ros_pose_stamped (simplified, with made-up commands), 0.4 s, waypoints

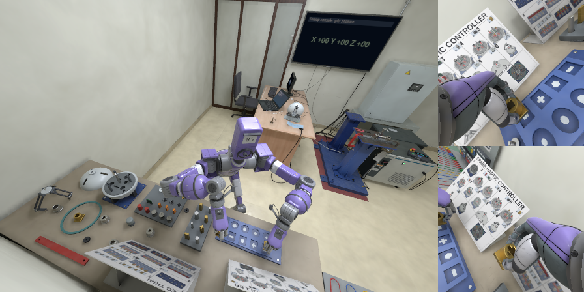R 530 -200 243, 0 0 -100, 100 -1 0, 28, tips 15 25 124, 24 68 125, 6 68 125, -10 42 56. L 586 53 89, 0 -1 -100, -72 70 -1, 28, tips 14 -25 124, 24 -68 125, 6 -68 125, -10 -43 56. Base. Camera 835 -315 1000, -75 19 -63, 19 98 6
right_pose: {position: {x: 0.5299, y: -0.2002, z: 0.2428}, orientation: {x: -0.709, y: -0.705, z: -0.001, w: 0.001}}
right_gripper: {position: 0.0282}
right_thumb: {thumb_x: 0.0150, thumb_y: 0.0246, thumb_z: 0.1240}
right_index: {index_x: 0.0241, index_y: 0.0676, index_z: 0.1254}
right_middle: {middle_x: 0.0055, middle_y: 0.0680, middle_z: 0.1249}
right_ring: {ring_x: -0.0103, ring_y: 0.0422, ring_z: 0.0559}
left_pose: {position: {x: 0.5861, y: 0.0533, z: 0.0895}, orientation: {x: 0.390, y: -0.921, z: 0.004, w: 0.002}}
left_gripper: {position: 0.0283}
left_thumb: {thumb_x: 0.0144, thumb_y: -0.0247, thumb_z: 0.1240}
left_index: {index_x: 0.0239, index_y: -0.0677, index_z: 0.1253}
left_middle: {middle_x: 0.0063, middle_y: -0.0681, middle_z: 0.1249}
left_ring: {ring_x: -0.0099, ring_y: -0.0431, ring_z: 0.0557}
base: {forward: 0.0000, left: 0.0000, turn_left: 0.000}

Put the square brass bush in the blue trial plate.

right_pose: {position: {x: 0.5294, y: -0.2000, z: 0.2441}, orientation: {x: -0.709, y: -0.705, z: -0.001, w: 0.001}}
right_gripper: {position: 0.0135}
right_thumb: {thumb_x: 0.0160, thumb_y: 0.0446, thumb_z: 0.1180}
right_index: {index_x: 0.0219, index_y: 0.0565, index_z: 0.1231}
right_middle: {middle_x: 0.0065, middle_y: 0.0590, middle_z: 0.1219}
right_ring: {ring_x: -0.0103, ring_y: 0.0432, ring_z: 0.0559}
left_pose: {position: {x: 0.5852, y: 0.0537, z: 0.0596}, orientation: {x: 0.389, y: -0.921, z: 0.004, w: 0.002}}
left_gripper: {position: 0.0134}
left_thumb: {thumb_x: 0.0184, thumb_y: -0.0456, thumb_z: 0.1180}
left_index: {index_x: 0.0222, index_y: -0.0563, index_z: 0.1223}
left_middle: {middle_x: 0.0059, middle_y: -0.0588, middle_z: 0.1217}
left_ring: {ring_x: -0.0099, ring_y: -0.0432, ring_z: 0.0557}
base: {forward: 0.0000, left: -0.0002, turn_left: 0.000}
